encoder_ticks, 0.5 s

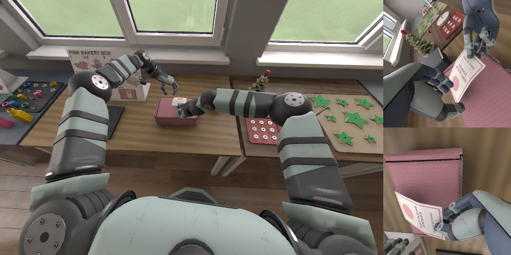R joints 97 6 72 87 37 14 130, 565 129 146, 71 67 -22, -25 -5 -97, 0, tips 13 32 104, 21 41 105, 5 41 105, -8 35 49. L joints 106 21 27 44 -13 -66 -77, 629 192 170, -6 -2 -100, -19 98 0, 30, tips 13 -18 104, 18 -60 105, 4 -61 105, -11 -61 102. Torso joints 682. Base. Head 7 58. Camera 124 10 661, 52 6 -85, 12 -99 0
3148,2120,2866,3037,2473,2202,3525,0,13,32,104,21,41,105,5,41,105,-8,35,49,3255,2282,2359,2552,1895,1294,1175,30,13,-18,104,18,-60,105,4,-61,105,-11,-61,102,682,0,0,2048,2129,2708

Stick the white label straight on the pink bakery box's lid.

3131,2095,2859,2971,2497,2131,3517,0,14,38,102,19,38,104,5,38,104,-8,35,49,3252,2264,2355,2589,1894,1344,1182,30,13,-18,105,18,-61,106,4,-60,106,-11,-61,102,682,0,0,2048,2129,2708
